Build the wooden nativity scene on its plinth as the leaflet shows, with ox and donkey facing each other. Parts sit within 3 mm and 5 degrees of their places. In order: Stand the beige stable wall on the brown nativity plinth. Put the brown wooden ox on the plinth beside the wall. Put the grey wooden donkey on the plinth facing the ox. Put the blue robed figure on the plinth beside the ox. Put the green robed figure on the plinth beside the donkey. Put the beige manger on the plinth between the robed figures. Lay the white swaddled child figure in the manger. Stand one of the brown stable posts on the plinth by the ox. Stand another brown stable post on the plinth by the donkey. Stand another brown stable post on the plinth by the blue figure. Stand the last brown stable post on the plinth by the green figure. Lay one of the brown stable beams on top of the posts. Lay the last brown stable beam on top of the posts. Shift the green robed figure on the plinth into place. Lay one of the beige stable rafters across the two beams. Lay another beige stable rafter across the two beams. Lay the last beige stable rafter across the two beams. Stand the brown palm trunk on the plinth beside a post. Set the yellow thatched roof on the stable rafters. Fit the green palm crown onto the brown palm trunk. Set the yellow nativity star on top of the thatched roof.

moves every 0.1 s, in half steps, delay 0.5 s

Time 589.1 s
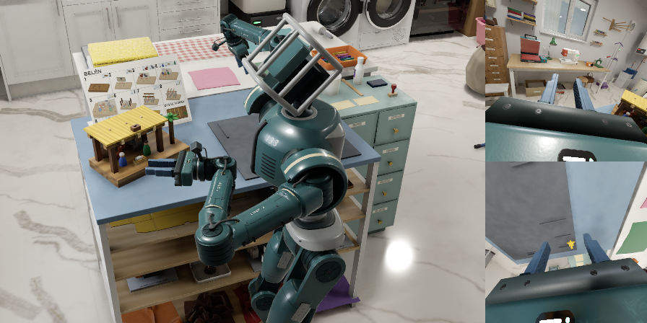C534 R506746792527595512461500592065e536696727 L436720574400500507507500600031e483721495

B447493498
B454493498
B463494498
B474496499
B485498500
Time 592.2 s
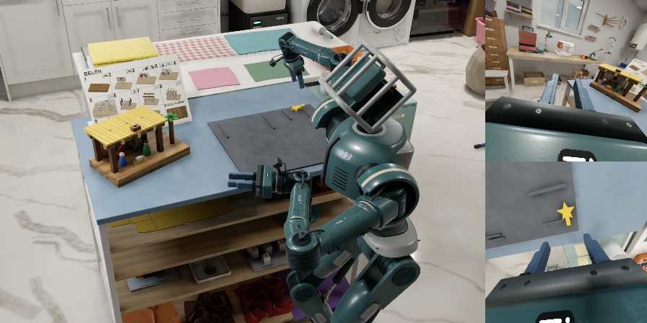C534 R562773811527596511463500593065e595721746 L489748594400499509509500600031e538747515

R500518500e498528500 L500520500e498522500
Le500510498
hold
hold
hold
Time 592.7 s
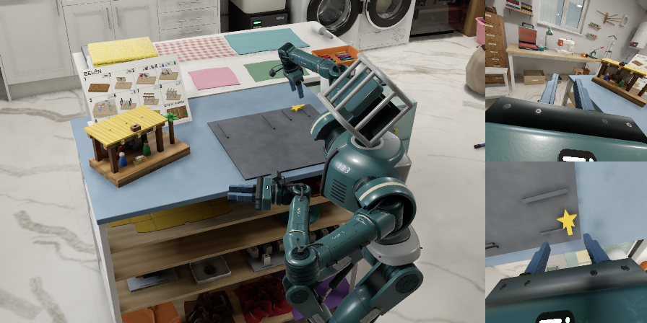C534 R562784811527596511463500593065e595733746 L489759594400500509509500600031e538759515

hold
R498508500
R497514503500502500500 L500500500
R493522506498502500500
R492528508498502499500
R491526506
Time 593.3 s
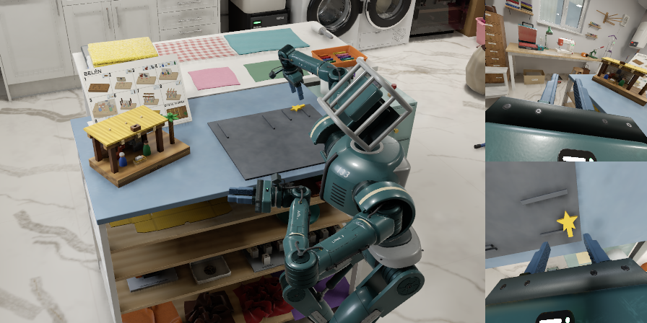C534 R562786811527596511463500593065e595736746 L489760594400499509509500600031e538762515

R495516503500502500500
R498508500
hold
hold
hold
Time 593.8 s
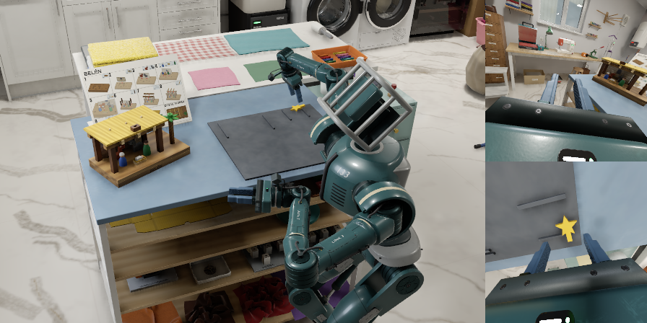C534 R561790812528596510464501593065e592738747 L489760594400499509509500600031e537762515

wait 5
R500508500498500500500
R500518500498502500500
R498530500498502500500
R498536500
R500534500
R500528498
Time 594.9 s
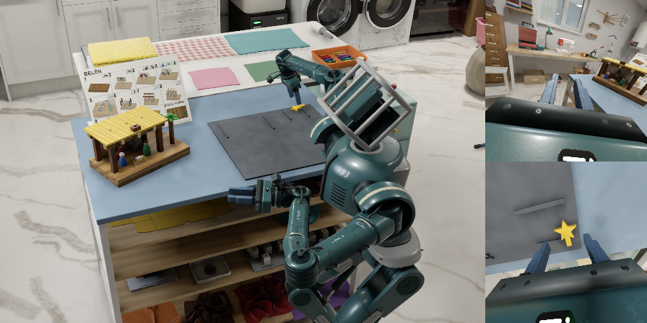C534 R561793813528596509465501594065e591739747 L489760594400499509509500600031e537762515

R500520498
R500510500
R500504500
hold
hold
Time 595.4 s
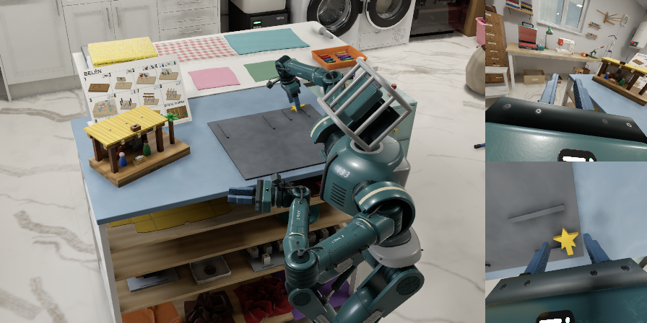C534 R560800813528596508466502594065e590741748 L489760594400499509509500600031e537762515

hold
R500502500
hold
R500502500
R500504500
hold
R500504500
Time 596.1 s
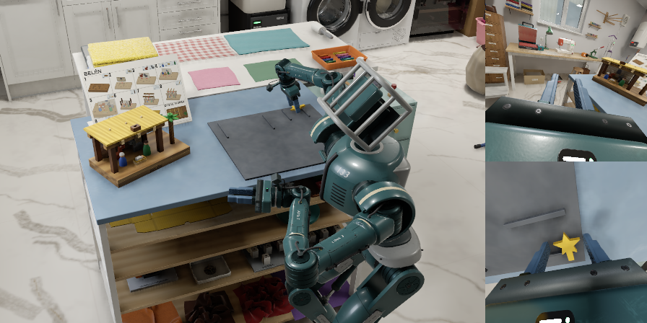C534 R560803812528596508466502594065e590742748 L489760594400499509509500600031e537762515

R500504502
R500500500
hold
hold
hold
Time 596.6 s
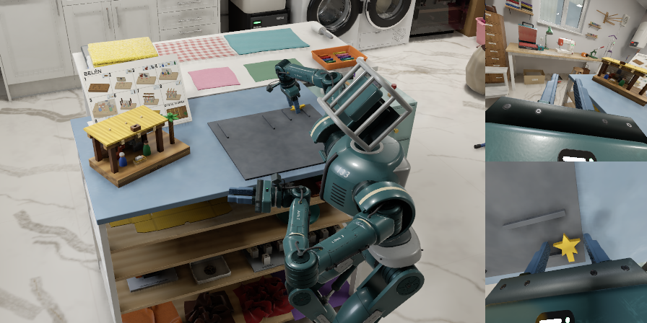C534 R560804812528596508466502594065e590742748 L489760594400499509509500600031e537762515

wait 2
R500500500500500500460
R500500500500500500460
R500500500500500502460
R500500500500500502460
R500500500500500500490
R498500500500500500490
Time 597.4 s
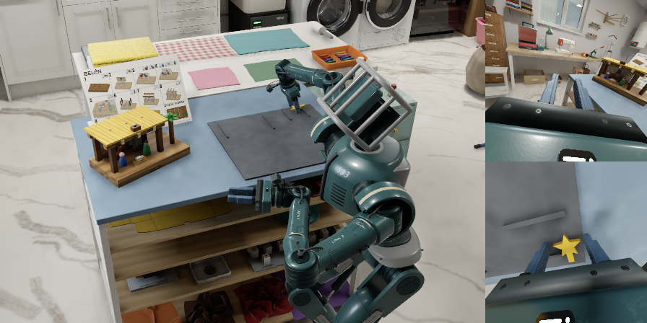C534 R560804812528596508466502594065e590742748 L489760594400499509509500600031e537762515

R498502500500500500490
hold
R500500500
hold
hold
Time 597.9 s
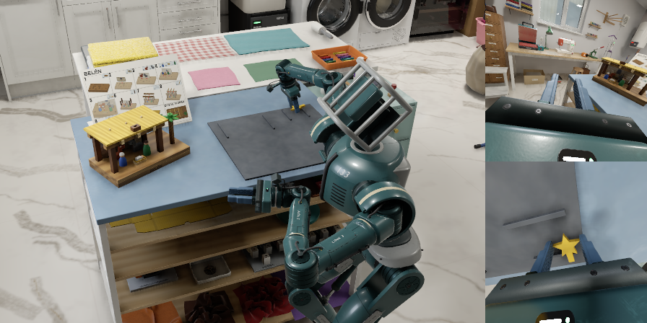C534 R560804812527596508466502594050e590742748 L489760594400499509509500600031e537762515

R500492500
R500480498
R491470490499502504500
R480466478498504511500
R459472458496508519500
R441480440494514528500
R428484428494516536500
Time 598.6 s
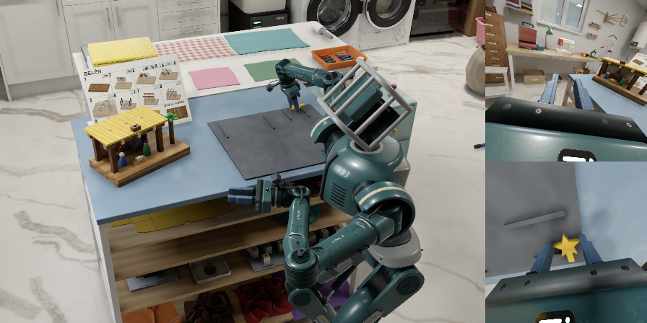C534 R560803812527596508466502594050e590742748 L489760594400499509509500600031e537762515

R423484423495516540500e547512491
R417478425495518542500
R414472430495518542500
R413464434498518544500
R414458438500518545500
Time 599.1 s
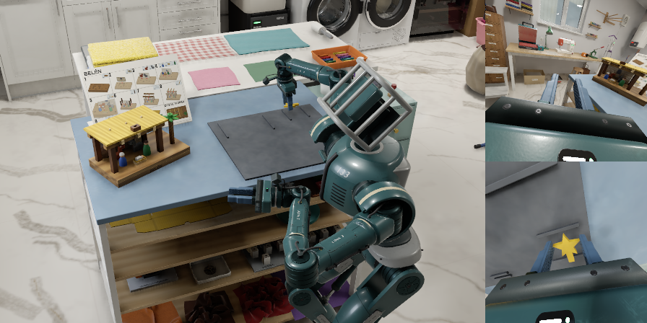C534 R550795802511599504473499596050e596739746 L489760594400499509509500600031e537762515

R415450444500520545500e523522495
R416444448502520545500
R416444450504518542500
R418448447505518538500
R417458443503520532500
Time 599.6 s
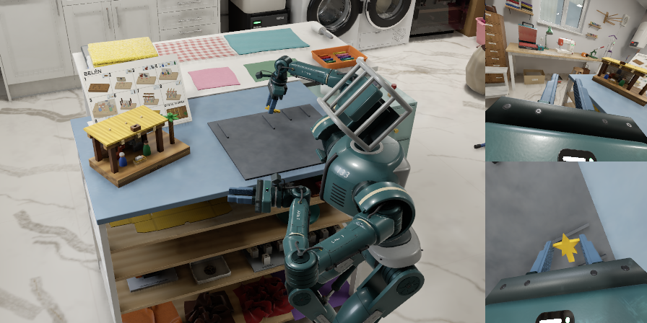C534 R527788782472596503491494599050e607742744 L489760594400499509509500600031e537762515

R417466441504520526500e466496512
R415470442503518524500e453500517
R417470441503518524500e441502518
R419468441503520524500
R419468441503520524500
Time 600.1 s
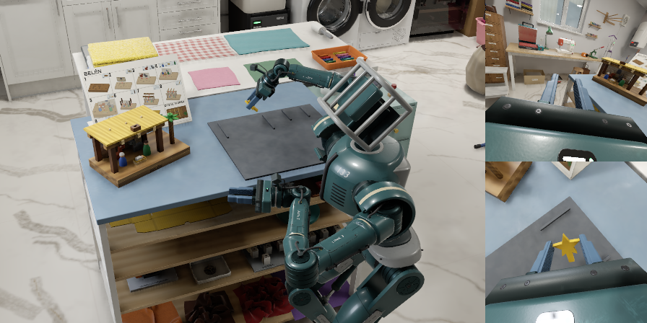C534 R502772766438577516515492599050e609744743 L489760594400499509509500600031e537762515

R419464441505520523500
R420464440505522523500
R422460440507522523500
R424458440510522524500
R429458441510524524500
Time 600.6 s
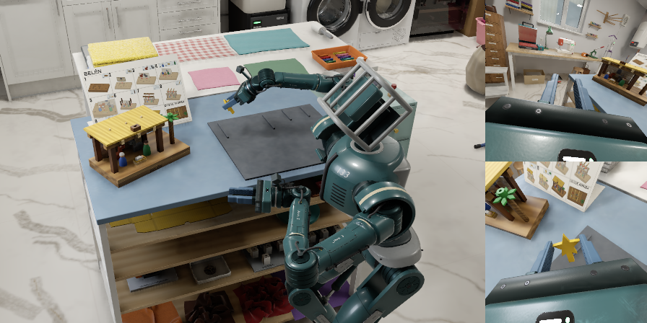C534 R481765751428563529532493595050e596744747 L489760594400499509509500600031e537762515

R430456438512524524500
R434454435514522524500e370528444
R438456434513522522500e387508440
R452462445510518518500e419478451
R466472459509512514500e453452464
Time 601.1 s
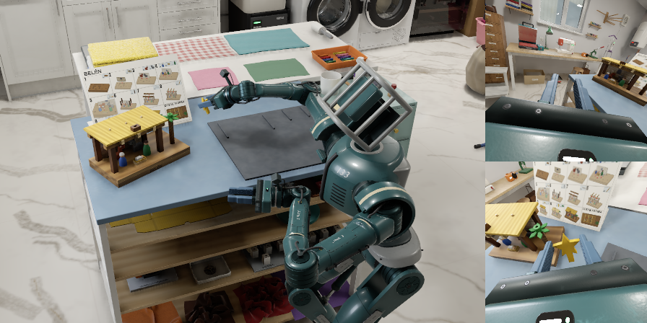C534 R458753732424542550553497584050e558754746 L489760594400500509509500600031e537762515

R474476467509510510500e467442471
R476478469506510509500e468448468
R477480470506510509500e472456469
R482484477506508507500e477468472
R491492488e488482484
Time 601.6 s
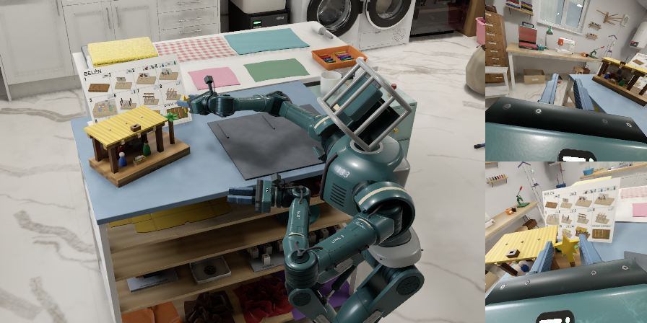C534 R443743717429523567568499573050e532752733 L489760594400499509509500600031e537762515

R497498497
hold
hold
B502500500
B511501500
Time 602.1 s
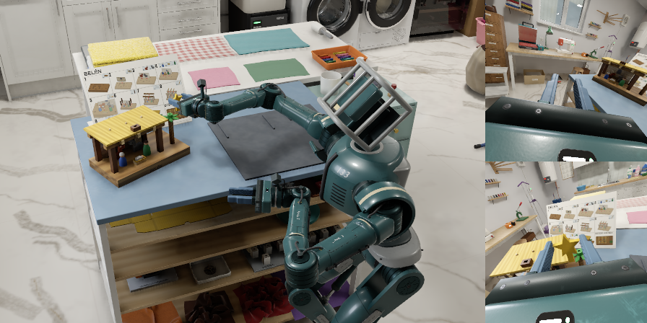C534 R438738710433514573574500568050e526743726 L489760594400500509509500600031e537762515

B526503500
B541504500
B550505500
B554505500
B553505500
B546505500
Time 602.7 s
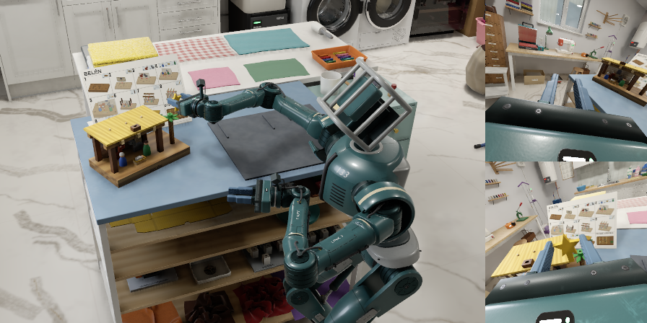C534 R436738710433514573574501568050e521742724 L487760594400499509509500600031e533762514

B533504500
R504496501500500502500 B518502500
hold
hold
R502500501
